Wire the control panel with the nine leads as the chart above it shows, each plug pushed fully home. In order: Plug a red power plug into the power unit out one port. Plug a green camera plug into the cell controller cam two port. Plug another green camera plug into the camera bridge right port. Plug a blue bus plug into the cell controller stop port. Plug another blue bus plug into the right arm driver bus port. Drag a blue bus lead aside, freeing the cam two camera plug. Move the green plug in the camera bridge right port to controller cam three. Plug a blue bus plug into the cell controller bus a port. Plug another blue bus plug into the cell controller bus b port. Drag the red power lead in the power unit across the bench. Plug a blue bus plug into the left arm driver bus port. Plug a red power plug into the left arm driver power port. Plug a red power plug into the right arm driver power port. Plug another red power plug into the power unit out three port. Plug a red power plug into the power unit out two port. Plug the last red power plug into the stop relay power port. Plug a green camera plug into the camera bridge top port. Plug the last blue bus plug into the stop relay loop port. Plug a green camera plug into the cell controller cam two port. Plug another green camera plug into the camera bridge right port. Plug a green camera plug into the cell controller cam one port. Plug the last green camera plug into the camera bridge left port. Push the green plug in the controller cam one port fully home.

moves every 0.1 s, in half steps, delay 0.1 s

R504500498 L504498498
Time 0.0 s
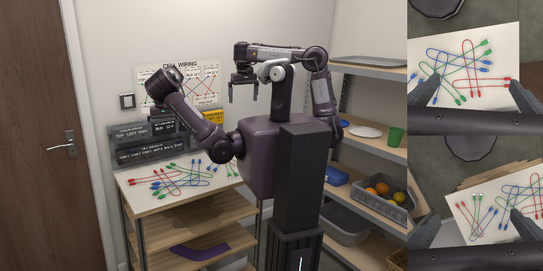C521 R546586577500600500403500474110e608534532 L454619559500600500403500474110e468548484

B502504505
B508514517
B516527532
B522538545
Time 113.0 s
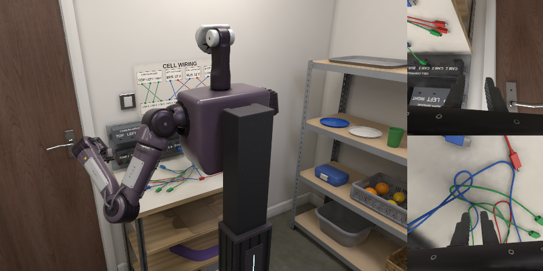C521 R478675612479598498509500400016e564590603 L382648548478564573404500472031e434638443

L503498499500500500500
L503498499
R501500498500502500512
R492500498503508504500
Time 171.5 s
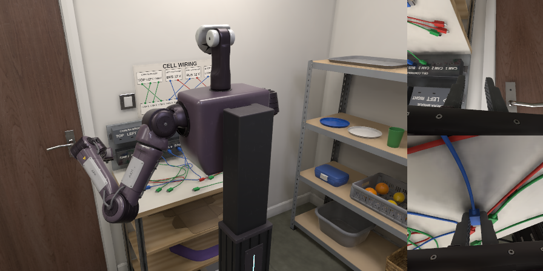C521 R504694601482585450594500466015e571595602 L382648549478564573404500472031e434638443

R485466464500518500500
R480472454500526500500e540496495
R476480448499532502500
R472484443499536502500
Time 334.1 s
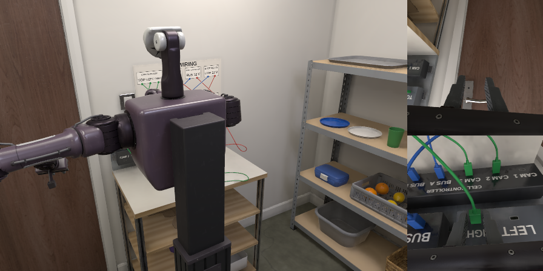C521 R415647628475584547412500452031e506588580 L343647524478565573404501471031e369578402

hold
R507492492
R513484482
R521478468
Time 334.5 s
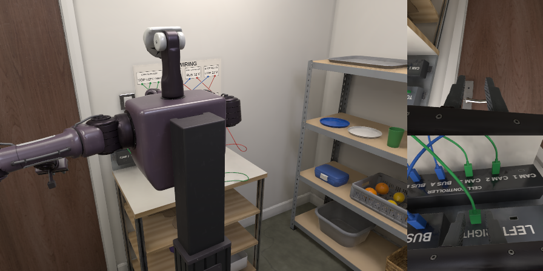C521 R416645626475584547412500452031e508587580 L343648524478565573404501471031e369578402

R529476450
R537480436e527486506
R542488425e535470508
R549496426500496500500e543460509
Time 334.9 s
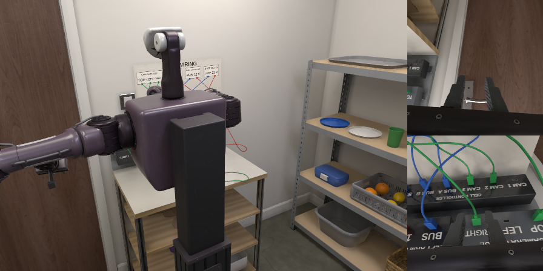C521 R423641613474584547412500452031e515584582 L343647524478565573404501471031e370578402

R553504436500488500500e554466506
R559514453498482499500e568492502
R560518472500474500500e584504497
R561524486500468500500e594516489
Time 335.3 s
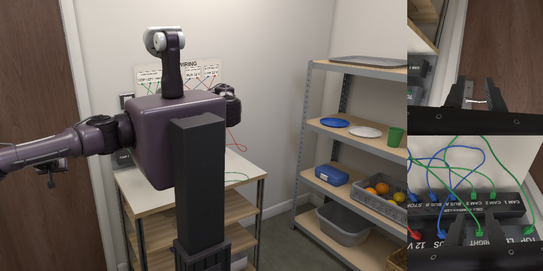C521 R435644603468584544419500441031e530581582 L343648524478565573404501471031e369578402

R561524493500464500500e600522481
R560524495501464503500
R561526493501464503500
R562526496501462503500
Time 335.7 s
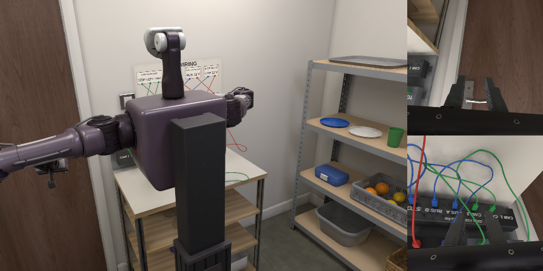C521 R448649602457583534438500421031e553584577 L343647524478565573404501471031e369578402

R562526496501462503500
R562526496501464503500
R560526495501464503500
R559526497501462503500
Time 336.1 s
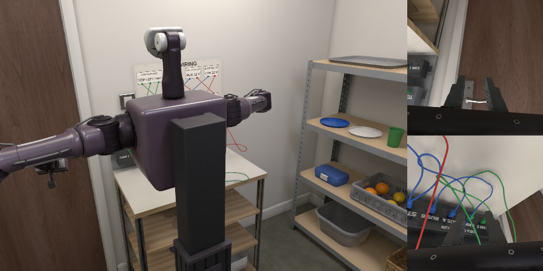C521 R461655601447582521463500407031e569584567 L343647524478565573404500471031e369578402

R559524497501462503500
R560526495501464503500
R562526496501464503500
R562526496501462503500
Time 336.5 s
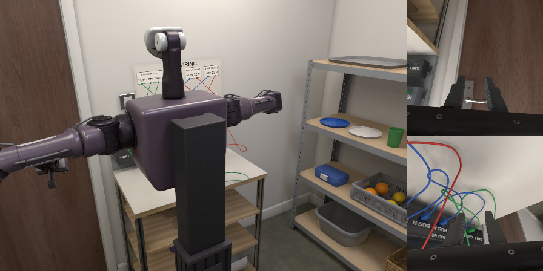C521 R474661600442581506490500400031e577583560 L343647524478565573404500471031e369578402

R560524495501464503500
R559526494499464502500
R560526495499464502500
R560526495499462502500
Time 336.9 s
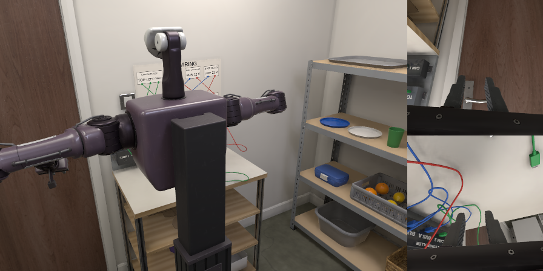C521 R487667600441580489518500402031e579583558 L343647524478565573404500471031e369578402

R560526495499462502500
R559524494499464502500
R560524495499464502500
R556526495499464502500e471500527
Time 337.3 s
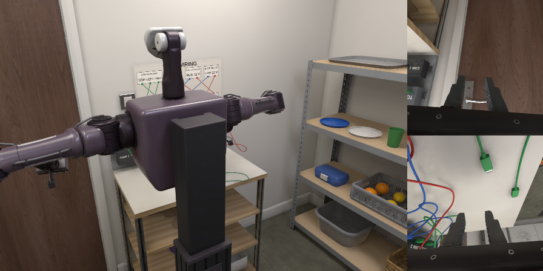C521 R500673599445579472545500411031e576584561 L343647524478565573404500471031e369578402

R551530495499466502500e466502531
R540534495500472500500
R528538491500480500500
R514536492500488500500
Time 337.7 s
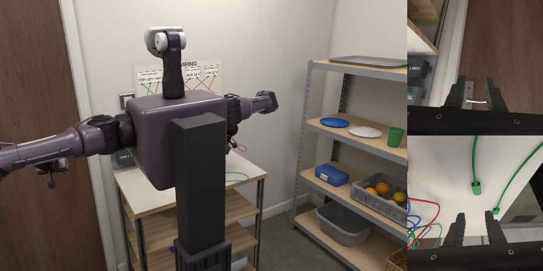C521 R509680599451578461562500422031e570586566 L343647524478565573404500470031e369578402

R505534491
R498524495
hold
hold
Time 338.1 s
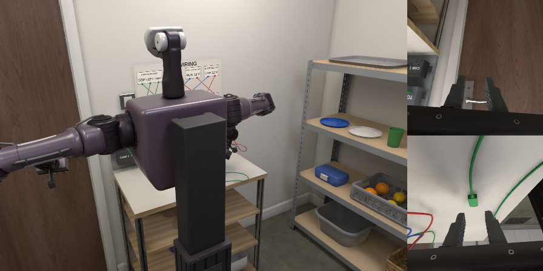C521 R509686598452578459564499423031e568588567 L343647524478565573404500471031e369578402

hold
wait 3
R499498497
hold
hold
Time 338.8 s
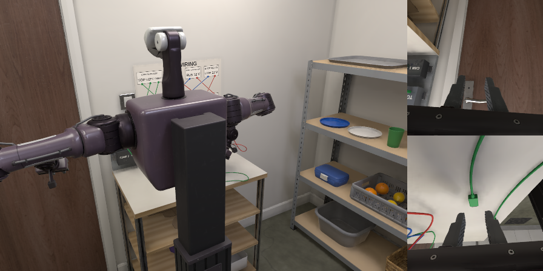C521 R509686598452578460564499423031e568588567 L343647524478565573404500470031e369578402

hold
R496508495499500502500
R489518491497498505500
R486526488496498507500
R485532487497498505500
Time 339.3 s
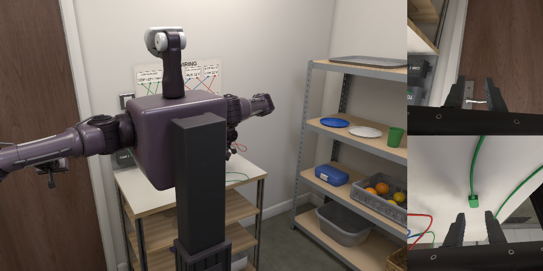C521 R508688597451576458565500424031e566590568 L343647524478565573404500470031e369578402

R488530489498500503500
R490524490
R495520493501500503500
R496514495
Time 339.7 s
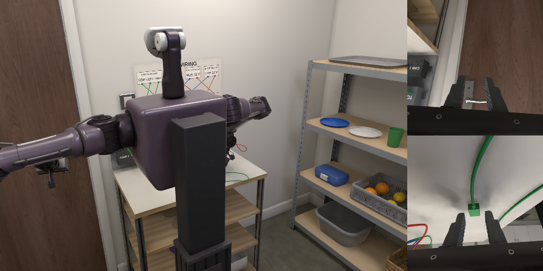C521 R505695595449574457565500424031e564593569 L343647524478565573404500471031e369578402

R499506497500500500500
hold
hold
R501500498500500500469
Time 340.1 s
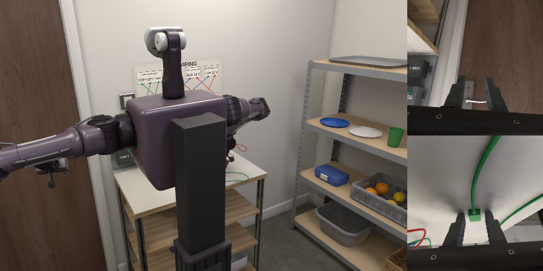C521 R505696594449574457565500424031e563594569 L343647524478565573404500470031e369578402

hold
hold
R501498498
hold
hold
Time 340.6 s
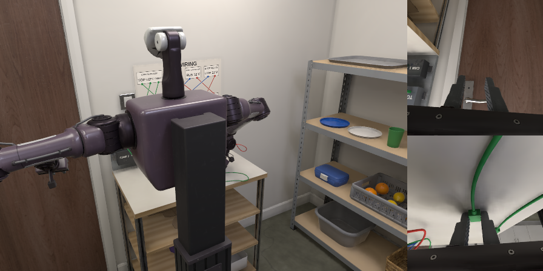C521 R505696594449574456565500424017e563594569 L343647524478565573404500470031e369578402

hold
hold
R498482496
R492468491
R482458487500504500500
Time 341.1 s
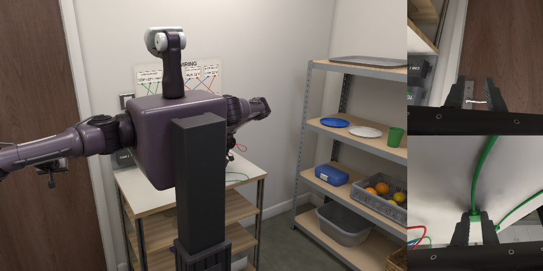C521 R504693594449574457565500424017e565592569 L343647524478565573404500471031e369578402

R469458485500510500500
R453464482500518500500
R440474480501526498500
R429482478501532498500
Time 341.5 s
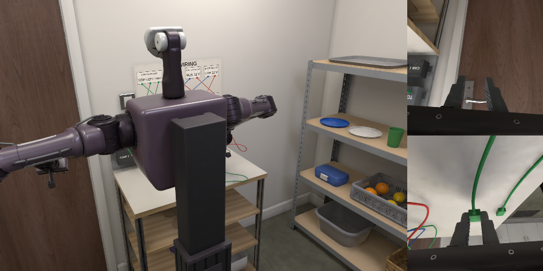C521 R494686590444575464554500416017e571590564 L343647524478565573404500471031e369578402

R422488479502536501500
R420492480502538501500
R421492481501540498500
R421490478501538498500
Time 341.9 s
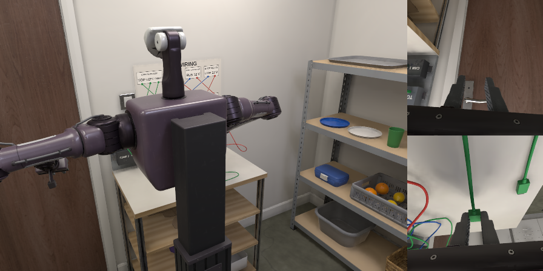C521 R477684586437576481529500404017e574591562 L343647524478565573404500470031e369578402

R421492478500538500500e484510512
R421492478500538500500
R421490481501538498500
R422492479501538498500
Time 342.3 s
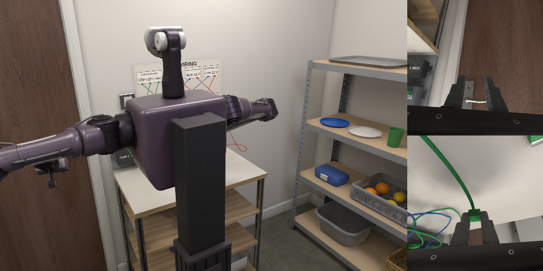C521 R459682581436576500500500400017e569595565 L343647524478565573404500470031e369578402

R421492481500538500500
R425494483500538500500
R425492487500536500500
R425492490501536498500
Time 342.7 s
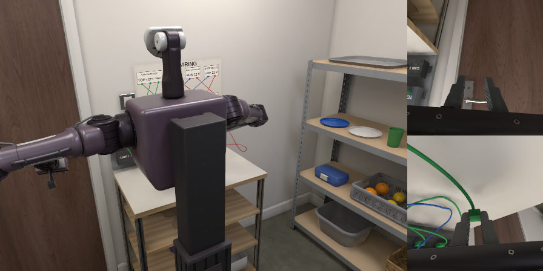C521 R441681577438577518472499404017e557603569 L343647524478565573404500470031e369578402

R426494492501538498500e414540522
R427492495502538501500
R429492496502538501500
R427494495500538500500
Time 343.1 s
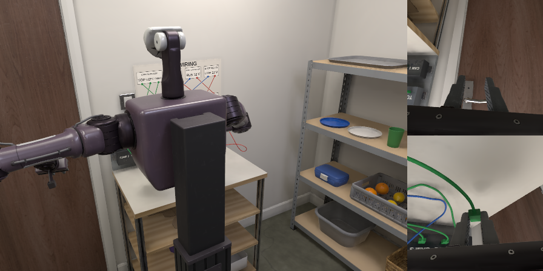C521 R425680576446577535446500416017e538613572 L343648524478565573404501470031e369578402

R427492495500538500500
R430492502500536500500
R436494512502534501500
R444496526500530500500e414518477
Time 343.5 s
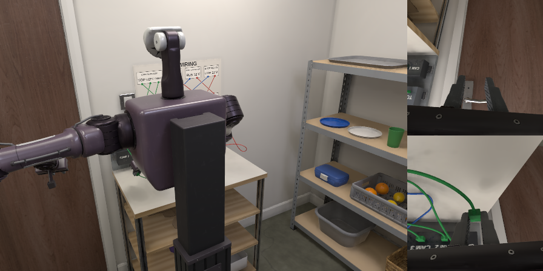C521 R408679577458577548425500434017e517623567 L343648524478565573404501470031e369578402

R449496540500526500500
R459496552500522500500
R466498559500518500500
R474498559502512501500
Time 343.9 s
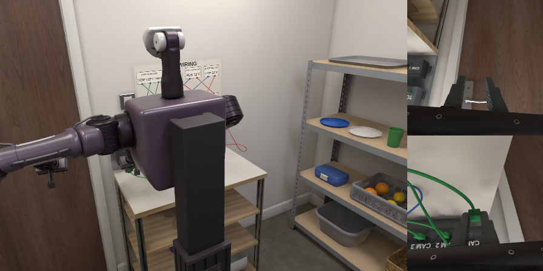C521 R398679587468577555414500449017e503623563 L343648524478565573404501470031e369578402

R480498555502508501500
R487500550
R490500545e476478505
R493500537
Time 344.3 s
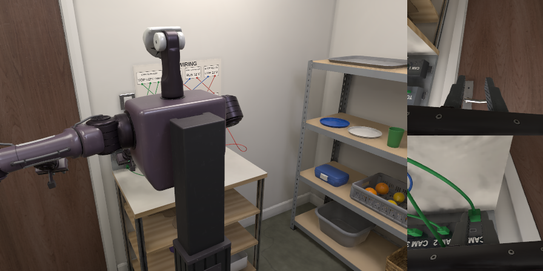C521 R394679599470577556412501452017e497619564 L343647524478565573404501470031e369578402

R496498528
R500498512498500499500
hold
R503498499
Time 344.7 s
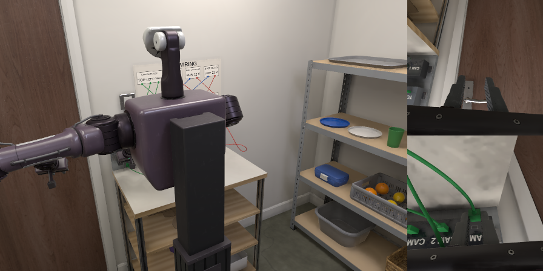C521 R393679602470577556412501452017e496617564 L343648524478565573404501471031e369578402

hold
hold
hold
hold
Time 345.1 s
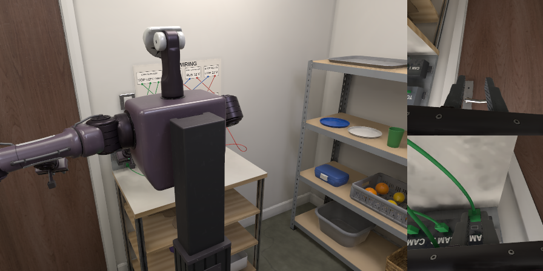C521 R393679603470577556412501452017e495617564 L343647524478565573404501470031e369578402

R499498511502500501500
R493498524502500504500
R490498534504500505500
R492498535505500503500
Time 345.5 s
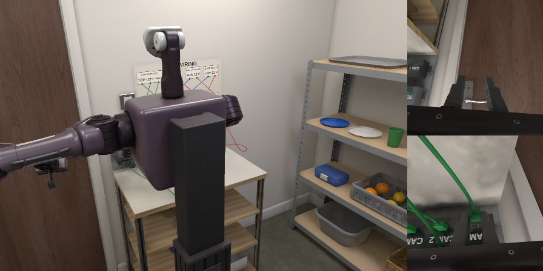C521 R391679607469576557412500452017e494616564 L343647524478565573404501470031e369578402

R492498526
R494496515
R496496511
R499498511
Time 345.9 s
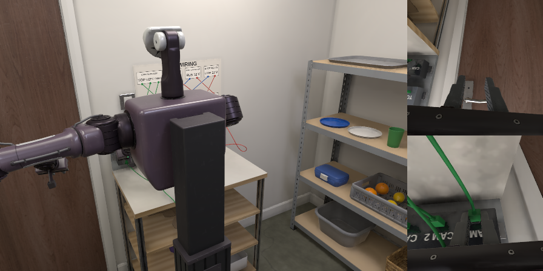C521 R389679612468575558412500452017e491614564 L343647524478565573404501471031e369578402

R498498512
R493498517
R492498518
R492500518
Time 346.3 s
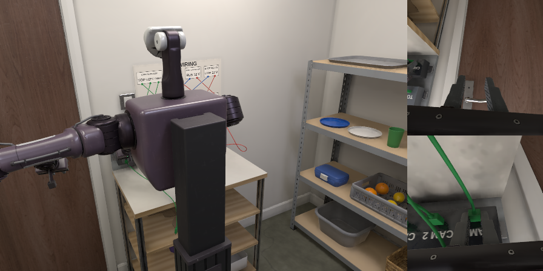C521 R389679613469575558412501452017e489614563 L343647524478565573404500470031e369578402

R493500517
hold
hold
hold
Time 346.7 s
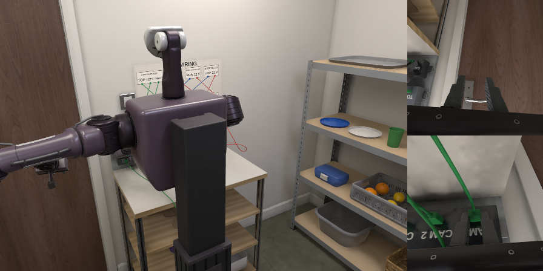C521 R388679614469575558412501452017e488613563 L343647524478565573404500470031e369578402

R496498511
R500498504
R504498498
R505498496
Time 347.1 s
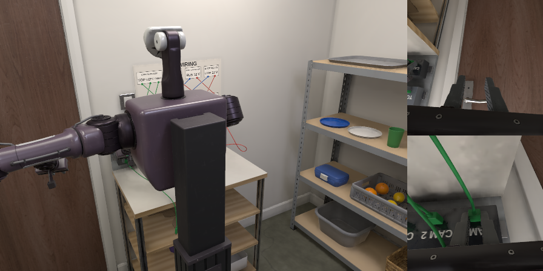C521 R388679614469575558412501452017e489614563 L343648524478565573404501470031e369578403

hold
hold
hold
hold
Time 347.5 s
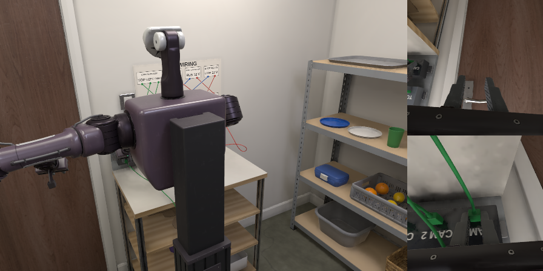C521 R388679614468575559412500452017e490614564 L343647524478565573404501471031e369578402

hold
hold
hold
hold
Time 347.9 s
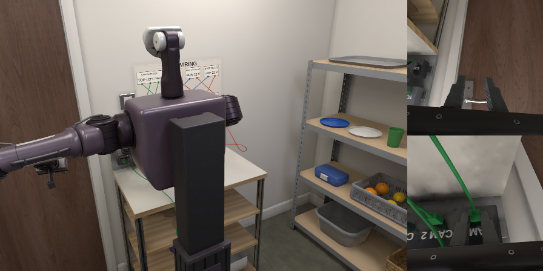C521 R388679614468575559412500452017e490614564 L343648524478565573404501470031e369578402

hold
hold
hold
hold
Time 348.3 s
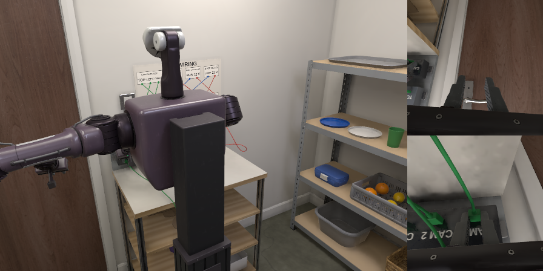C521 R388679614468575559412500452017e490614564 L343648524478565573404501471031e369578402

hold
hold
hold
hold
